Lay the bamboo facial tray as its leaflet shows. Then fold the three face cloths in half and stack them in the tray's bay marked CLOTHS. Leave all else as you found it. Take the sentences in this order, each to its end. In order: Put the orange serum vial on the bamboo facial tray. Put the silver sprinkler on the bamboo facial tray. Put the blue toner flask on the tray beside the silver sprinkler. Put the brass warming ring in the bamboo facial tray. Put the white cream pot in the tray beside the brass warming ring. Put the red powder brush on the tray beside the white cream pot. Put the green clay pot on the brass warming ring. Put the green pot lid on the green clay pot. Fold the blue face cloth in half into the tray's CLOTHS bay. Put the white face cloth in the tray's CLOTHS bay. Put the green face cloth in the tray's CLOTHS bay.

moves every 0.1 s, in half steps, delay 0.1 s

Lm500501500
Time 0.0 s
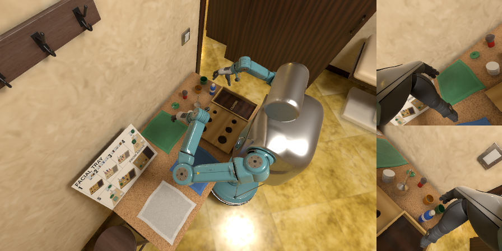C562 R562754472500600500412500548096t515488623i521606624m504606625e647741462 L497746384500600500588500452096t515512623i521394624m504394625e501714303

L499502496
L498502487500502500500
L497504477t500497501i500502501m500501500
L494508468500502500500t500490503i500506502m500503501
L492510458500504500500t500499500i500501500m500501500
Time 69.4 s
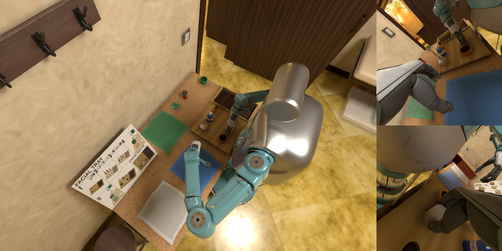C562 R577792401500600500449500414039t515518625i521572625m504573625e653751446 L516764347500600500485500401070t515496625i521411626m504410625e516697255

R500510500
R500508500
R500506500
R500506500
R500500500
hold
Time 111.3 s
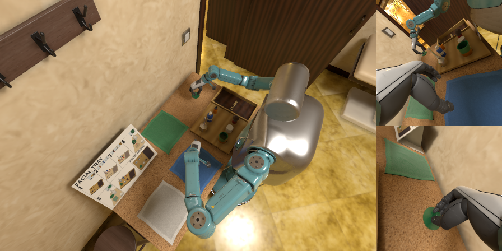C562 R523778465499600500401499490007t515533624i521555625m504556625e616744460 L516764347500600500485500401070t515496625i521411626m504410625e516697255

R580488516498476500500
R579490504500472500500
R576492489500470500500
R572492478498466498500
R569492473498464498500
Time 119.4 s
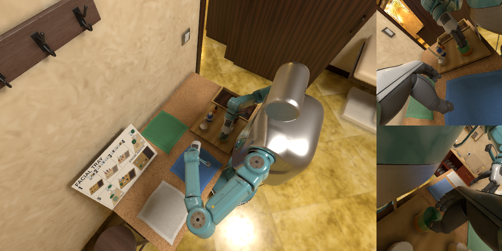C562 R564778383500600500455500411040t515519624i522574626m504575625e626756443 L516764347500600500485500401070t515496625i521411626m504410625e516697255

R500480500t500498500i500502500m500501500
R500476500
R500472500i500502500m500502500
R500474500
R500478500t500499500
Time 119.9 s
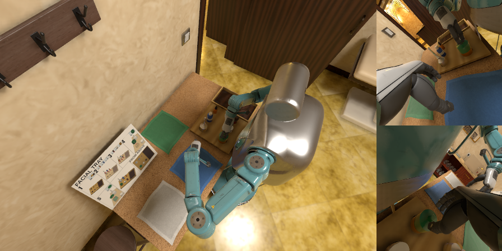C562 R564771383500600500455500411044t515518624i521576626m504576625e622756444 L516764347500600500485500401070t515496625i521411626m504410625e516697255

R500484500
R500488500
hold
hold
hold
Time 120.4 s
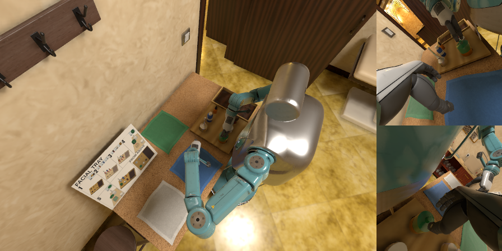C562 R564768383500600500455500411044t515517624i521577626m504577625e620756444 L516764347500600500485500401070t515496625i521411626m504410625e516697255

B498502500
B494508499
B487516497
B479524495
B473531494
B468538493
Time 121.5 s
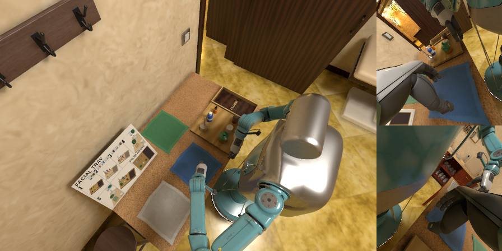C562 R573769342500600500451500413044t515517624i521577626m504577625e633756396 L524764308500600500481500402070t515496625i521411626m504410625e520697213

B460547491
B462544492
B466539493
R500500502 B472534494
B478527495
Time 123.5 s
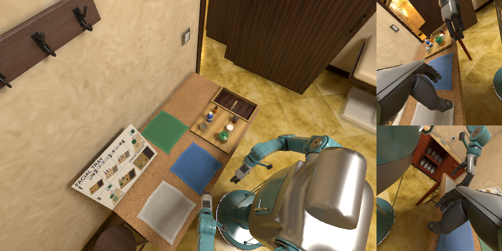C562 R574771316501600500420500439042t515518624i521575626m505576625e649755359 L528769279500600500499500400059t515490625i521415625m504415626e518703186

R482508539500532500500t500501500i500499500m500499500 L493514525500482500500t501490499i500508500m500505499
R480508539502532500500t500504499i500497499 L493514525500482500500t500499500i500501500m500501500
R478510536502532500500t500501500i500499500 L491516523500480500500t500493499i500506499m500504499
R476512530500530500500 L491514523500480500500t499504500i500499500m500501500
R474514525500530500500 L493514523500480502500t500502500i500501500m500502500
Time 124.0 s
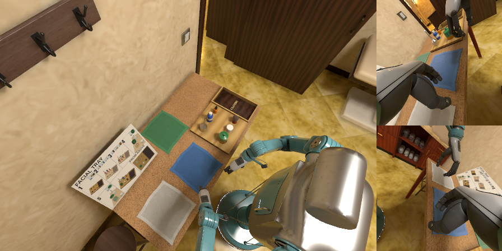C562 R569774326500600500406500465039t515520624i521573625m504575625e651756357 L526773285500600500517500401048t515483624i521421625m504419625e517708192

R472514525500532500500 L493514523500480502500t500503500
R473514523500532500500 L493516523500482500500t500499500i500501500m500502500
R473514521502532500500 L493516523500482500500t500495500i500503500m500501500
R473516521502532500500 L493514525502480500500t500498500i500502500m500502500
R473516521500532500500 L493518523502480500500t500496500i500503500
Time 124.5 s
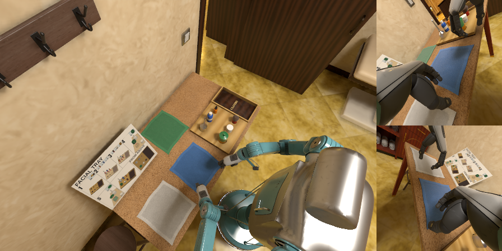C562 R561778332501600500400501494040t515519624i521574626m504575625e648759351 L524777292500600500534500406047t515484624i521422625m504421625e516715200

R471516523500532500500 L494522521500482500500t501490499i500507500m500504500
R471514523502532500500 L494526521500482500500t500499500i500501500m500500501
R473514523502530502500 L494532521500482502500t500495500i500504500m500503500e502524531
R476518519500530502500 L494538519500482502500t499504500i500498500m500501500
R478526518500530500500 L494540519500482500500m500502500
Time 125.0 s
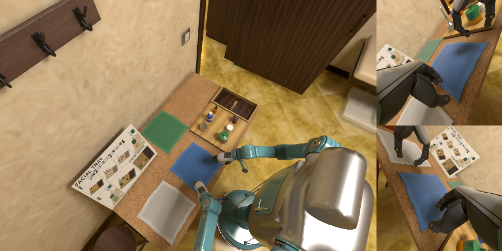C562 R554782338500600500403500523040t515519624i521574626m504575625e643761345 L522785298500600500550500414038t516478624i521427625m504423625e517722207

R483534513500526500500e491504482 L495540515500484500500t500503500m500501500
R491542506500518500500e502502490 L495534513500486500500m500501500
R498544502502512500500e508500502 L498528512500490500500
R500540500502510500500e508498510 L498522510500492500500
R500530500500508500500e505498507 L498518508500492500500
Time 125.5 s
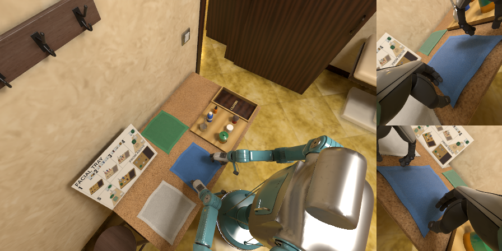C562 R551792341500600500409500541040t515519624i521574626m504575625e643761343 L521794301500600499561499421041t515481624i521425625m504425625e519728213

R500522500500506500500 L499512506
R500512500 L500506502502498502500
L500502500
R500500500 L500500500500500500500
hold
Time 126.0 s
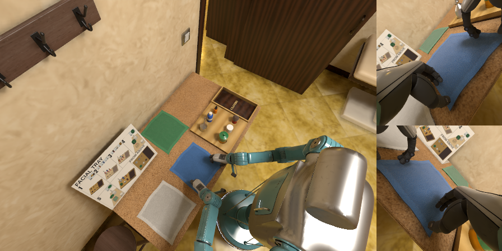C562 R551796341500600500411500545040t515519624i521574626m504575625e643761343 L521796302500600500564500423041t515481624i521425625m504425625e520730214

hold
hold
R500504500 L500504500
R498508502 L500510502
R498514502 L500516502
R498516502 L498518502
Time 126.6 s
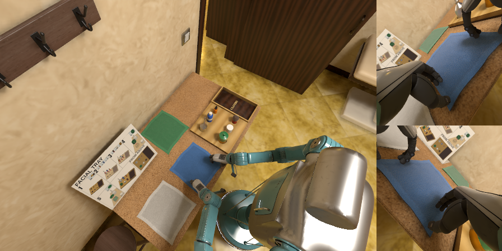C562 R551797341500600500410500545040t515519624i521574626m504575625e644761342 L520797303500600500564500423041t515481624i521425625m504425625e520730214

R498516502 L498516502
R498510500 L498510502
R500506500
L500502500
hold
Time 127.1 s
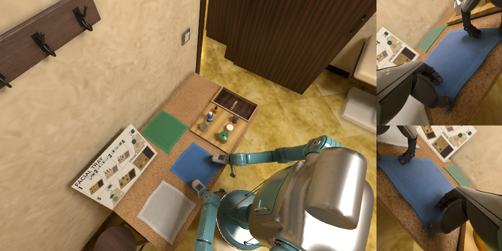C562 R550800341500600500410500545040t515519624i521574626m504575625e644762342 L520800303500600500564500423041t515481624i521425625m504425625e521731215

hold
hold
R500502500 L500502500
R500506500 L500506500
R500508500 L500508500
R500508500 L500508500
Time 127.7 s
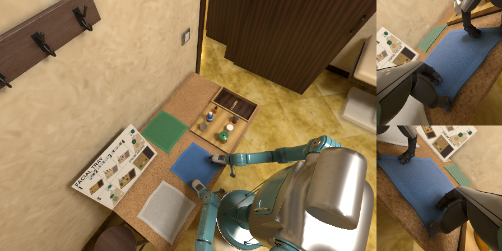C562 R550801341500600500410500545040t515519624i521574626m504575625e644762342 L520801303500600500564500423041t515481624i521425625m504425625e521732215

R500508500
R500508500i500501500
hold
R500508500498500500500i501501500m500500501
L500508498
Rt500501500i501502500 Lt500499501
hold
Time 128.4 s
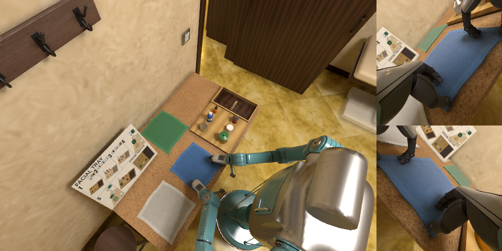C562 R550801341499600500411500545040t515519625i521574625m504574625e644762342 L520801303500600500564501423041t515481625i521426625m504426625e521732215

hold
Lt500499500m500500501
Li500500501
Rt500504499i500499500m500498500 Lt500497499i500502500m500502500
R500506500t501511498i499495499m500497499 Lt500493499i500503500
Rt501522495i499487497m500493498 L500508498t501483497i500509498m500505499
Rt502529492i499482496m500490498 Lt502476494i500514497m500507498
R502506498t502527491i500481495m500489497 Lt503473492i499517496m500509498
Rt502518493i500486496m500489497 Lt503476491i499516495m500511497
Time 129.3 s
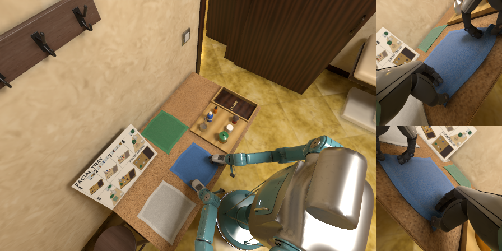C562 R550802341499600500411500545008t516541619i520560622m504568624e644762342 L520801303500600500563501423017t516464621i521435624m504429624e521732215

R502506498t501507499i500493499m500492499 Lt501490497i500508498
R502506498t500500501i500496500m500497501 Lt500500501i500503500m500505500
R502506498t499497502i500498500 L500506498t499504502i500502500m500502501
Rt499496502i500499500 L500508498t499506503i500501501
Rt499495503i500500501m500498501 Lt499506503i500500501
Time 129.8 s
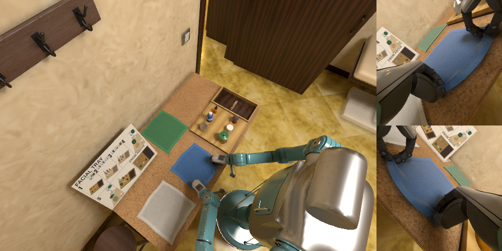C562 R550802341499600500411499545005t516541621i521559623m504563624e644762342 L520802303500600500563501423005t517459621i521439623m504438623e522732215

R502508498t499494502i500501501m500499501 Lt499506502i500499501m500499501
Rt499494502i500502501 Lt499504502
Rt499494501i500504501m500501501 Lt499506502i500497501m500498502
Rt500492502i500506501m500503501 Lt499508502i501495501m500496502
Rt500490502i500508502m500504501 Lt499511502i501494502m500495502
R502508498m500504501 L500508498t499511501i501493501
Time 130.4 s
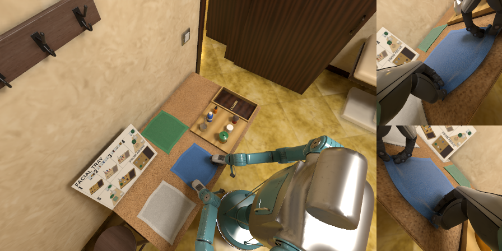C562 R550801341499600500411499545012t515535623i521561624m504563624e644762342 L520801303499600500564501423012t516465623i521439624m504437624e521732215

Rt500490501i500507501m500505501 Lt499511502m500494502
Rt499490501i501508501 L500506500t500510501i500492501
Rt499490502m500505502 Lt500510502i500492502m500493502
R500506500t499496502i501503502m500501502 Lt500504501i500498501m500498501
Rt500505500i500498500m500500501 Lt500496499m500500501
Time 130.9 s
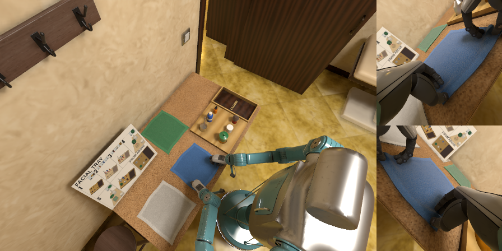C562 R550801341499600500411500545021t515529624i521565625m504565624e644762342 L520801303500600500564500423023t515473624i521434625m504435625e521732215

Rt502517495i499489497m500496499 Lt501485496i500507498m500504499
Rt502524492i499485495m500493498 Lt502476493i500512496m500507498
Rt502522492 Lt503472490i499516494m500509497
Rt502518492i500488495m500492497 Lt504474487i499518493m500511496
Rt502516493i500488496m500493498 Lt503479489
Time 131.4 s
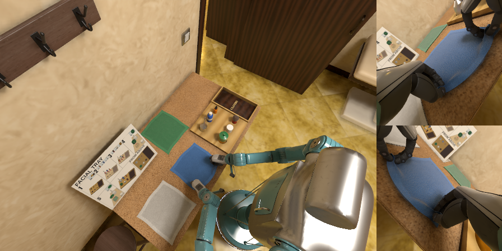C562 R550802341499600500410500545004t516541621i521558623m504562624e644762342 L520801303500600500563500423002t516457620i521441623m504440624e521732215

Rt501514494i500490496 L501506496t503482491i500515495
R502508498t501511496i499491497m500495499 L501508496t502485494i500513496m501506499
Rt500507498i499494499m500496500 Lt501490496i499510497m501504499
Rt500503499i499496499m500498500 Lt500494498i499507498m500503500
Rt500501500i500498500 Lt500497500i499505499m500502500
Rt500502500i500497500
Rt500509497i500493498m501496499 Lt500494498i500507498m500503499
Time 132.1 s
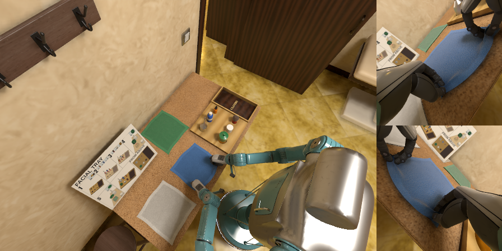C562 R550801341499600500411499545003t516541622i521557624m504560624e644762342 L520801303499600501564501423001t516457622i521441624m504442624e522732215

Rt501517493i499488495m501493498 Lt501489496i500510497m500505499
Rt503528485i499480490m501488495 Lt502478490i499517493m501509497
R504508499t504530484i499479490 Lt503472484i499522490m501511495
L503508496t504471484i498522490m501512495
Rt504530483i499478489m500489495 Li500523489
Rt504530483m500488495
Ri499477489 L503508496t502470483i496523489m500512494
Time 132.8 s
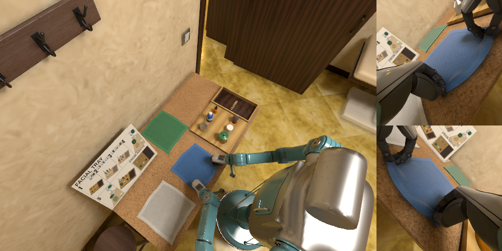C562 R550801341499600500410499545001t517542622i522557624m504558624e644762342 L520801303499600501563501423000t517456622i522441625m504444624e521732215

Rt503531483m501488495 Li498524489
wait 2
Ri498476489
hold
R502504500m501487495 L499504496
R500500498t503532482 L497498495
R500492500500500498500 L496490497m502512495
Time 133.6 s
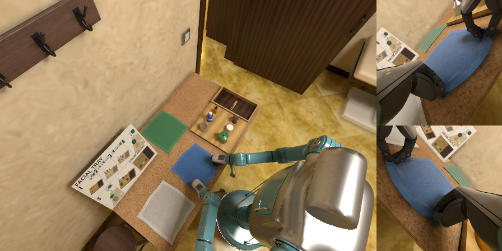C562 R550801341499600500411500545001t517541623i523557625m504558625e644762342 L520801303500600500563500423000t515456622i519441625m503445624e521732215

R500482500t503533482i497476488m500487494 L496482499t505470483
R498474502 L498472502i501525489
R495468503 L497468504i501525488
R495462503500500498500i498475488 L495462505t505469482
R495458503 L495458505498500498500i500525488m501512494
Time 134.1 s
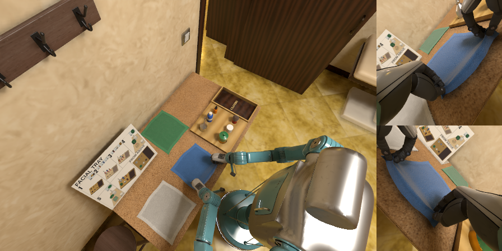C562 R549794342500600500410500545000t516542623i521557625m503557625e642761343 L519794304500600500564500423000t515457622i519442625m503445625e519729214

R493454505 L495456505
R495456505t504534481m502487494 L495456505
R495456505e479490524 L493456505t504468482i498525488
R493456505e476486536 L493456505
R495456505i497475487m501487493e476486528 L495456505i497526488e487476505
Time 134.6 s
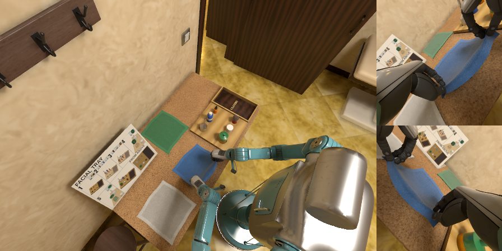C562 R548783343501600500411500545000t517541623i522557625m504557625e637760345 L518783305501600499564499423000t517456622i521442625m503449623e517725215

R495456503 L495456503e487476505
R495456503 L495456503t504468481e489478504
R493456505 L493456505t504467481m502509495e491480506
R493456505e471484521 L494456507e491480506
R493456505e473478531 L495456505e491480506
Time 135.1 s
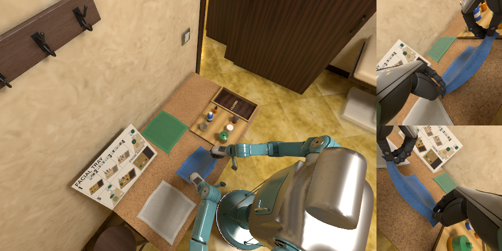C562 R546771344501600500411501545000t517541623i522557625m504557625e631757350 L516771306501600499564499423000t517457623i522442626m503449623e514719215

R495456505e472480525 L495456505i497527487
R495456503e473484513 L495456505
R493456503e472484508 L495456505
R493456505e470478518 L493456505
R495456505e472474527 L493456505
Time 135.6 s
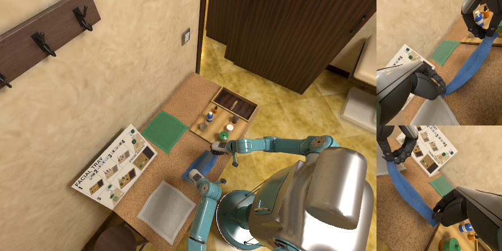C562 R545759345501600500411500545000t517541623i522557625m504557625e623752355 L515759307501600499564499423000t517457623i522442626m503449623e512714217

R495458505e473474523 L495458505
R493460505e475478513 L495460505
R495466503e476478516 L495464503
R495472503e482478519 L495472503
R497476504e486480518 L497478504
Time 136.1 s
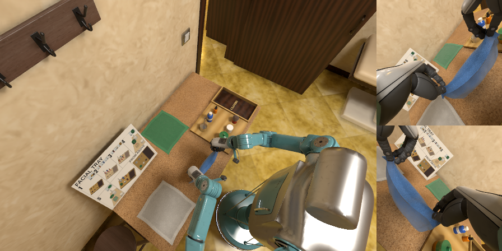C562 R543748346501600500411501545000t517541623i522557625m504557625e615744362 L513748308501600499563499423000t517457623i522442626m503449623e510708219

R498482502e490486510 L498482502
R500488502 L498488502
R500494500 L500494502
L500498500
hold
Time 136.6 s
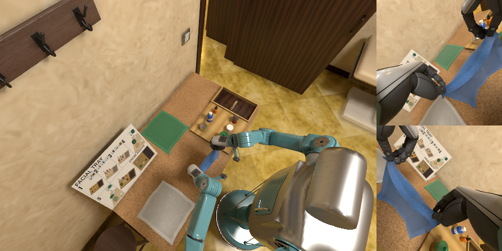C562 R543745346501600500411501545000t517541623i522557625m504557625e614742363 L513745309501600499563499423000t517457623i522442626m503449623e509706220

hold
hold
hold
hold
hold
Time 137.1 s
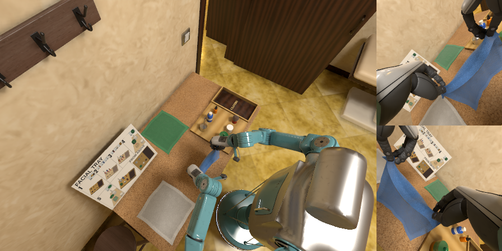C562 R543745346501600500411501545000t517541623i522557625m504557625e614742363 L513745309501600499564499423000t517457623i522442626m503449623e509706219

hold
hold
hold
hold
hold
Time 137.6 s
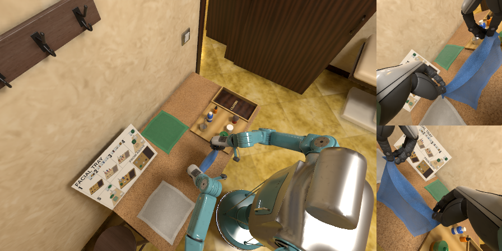C562 R543745346501600500411501545000t517541623i522557625m504557625e614742363 L513745309501600499564499423000t517457623i522442626m503449623e509706219

hold
hold
hold
hold
hold
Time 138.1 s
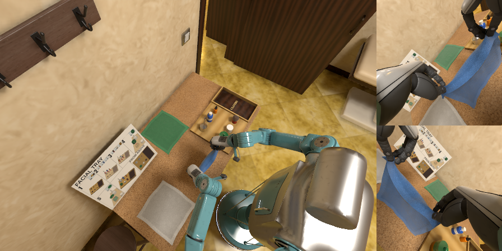C562 R543745346501600500411501545000t517541623i522557625m504557625e614742363 L513745309501600499564499423000t517457623i522442626m503449623e509706219

hold
hold
hold
hold
hold
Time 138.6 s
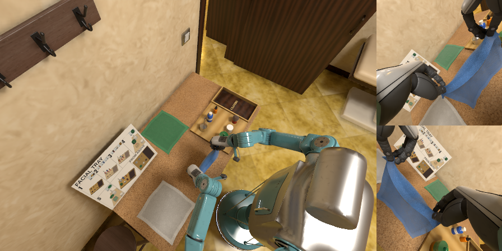C562 R543745346501600500411501545000t517541623i522557625m504557625e614742363 L513745309501600499564499423000t517457623i522442626m503449623e509706219

hold
hold
hold
hold
hold
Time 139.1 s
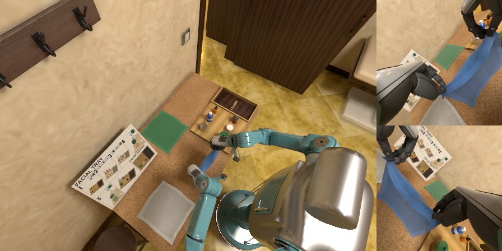C562 R543745346501600500411501545000t517541623i522557625m504557625e614742363 L513745309501600499564499423000t517457623i522442626m503449623e509706219

hold
hold
hold
hold
hold
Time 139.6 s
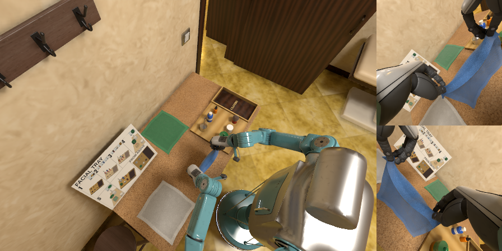C562 R543745346501600500411501545000t517541623i522557625m504557625e614742363 L513745309501600499564499423000t517457623i522442626m503449623e509706219

hold
hold
R500498500 L500498500
R500490500e499494494 L500490500e506504501
R500476500e500482488 L500476500500500502500e510502502
R500464498e503470486 L500462500e514492503
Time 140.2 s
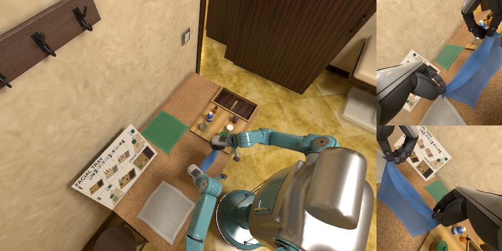C562 R543744346501600500411501545000t517541623i522557625m504557625e613742363 L513744309501600499563499423000t517457623i522442626m503449623e509707220

R500454498e501462486 L502452500e514482503
R500448500e499458485 L502448500e513476505
R500450500e500456488 L500452500e512474502
R500456500e504458491 L500456500e512472500
R500456500e504458491 L500456500e510470500
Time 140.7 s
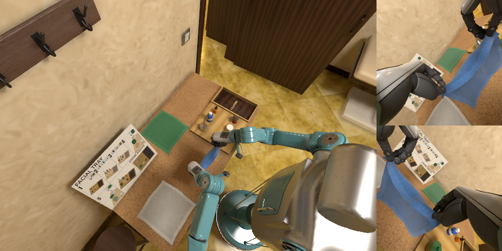C562 R543732346501600500411501545000t517541623i522557625m504557625e613731359 L513731309500600499564499423000t517457623i522442626m503449623e513702221

R500458500e504458491 L500458500e510468500
R500456500e504458491 L500456500e510468500
R500456500e504458491 L500458500e510470502
R500458500e504460491 L500458500e510470502
R500460500e504460491 L500460500e510472502
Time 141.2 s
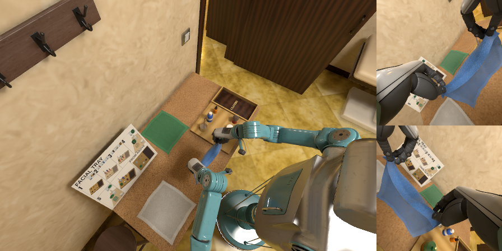C562 R543718346501600500411501545000t517541623i522557625m504557625e614718356 L513718309500600499564499423000t517457623i522442626m503449623e516692221

R500460500e502460490 L498460500e512472502
R500464500e506464489 L500466500e512476502
R500476500e509472487 L500476502e514484503
R500490502e504488489 L500490500e511500504
L500498500
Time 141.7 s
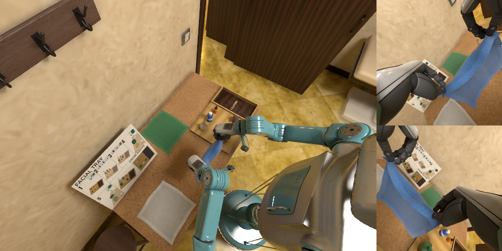C562 R543710346501600500411501545000t517541623i522557625m504557625e615710353 L513710309500600499564499423000t517457623i522442626m503449623e519687222

hold
hold
hold
hold
hold
